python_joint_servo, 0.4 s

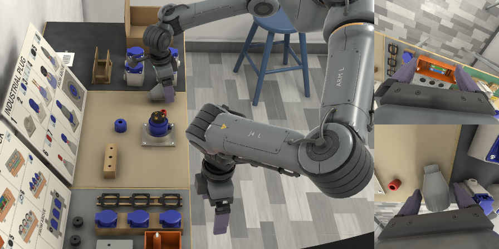R joints -12 13 16 81 -56 -74 -145, 271 -380 28, -14 -1 -99, 7 -100 0, 78. L joints 54 64 -91 122 -68 -31 142, 290 290 212, 0 0 -100, 0 100 0, 94. Torso joints 679. Base. Camera 573 1152 1271, -18 -73 -66, -98 21 3
right.servo_j([-0.214, 0.232, 0.285, 1.414, -0.972, -1.287, -2.530])
right.gripper.move(0.078)
left.servo_j([0.934, 1.121, -1.587, 2.129, -1.179, -0.535, 2.472])
left.gripper.move(0.094)
torso.move(0.679)
base.move(0.000, 0.000, 0.000)

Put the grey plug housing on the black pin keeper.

right.servo_j([-0.213, 0.230, 0.286, 1.414, -0.971, -1.289, -2.527])
right.gripper.move(0.038)
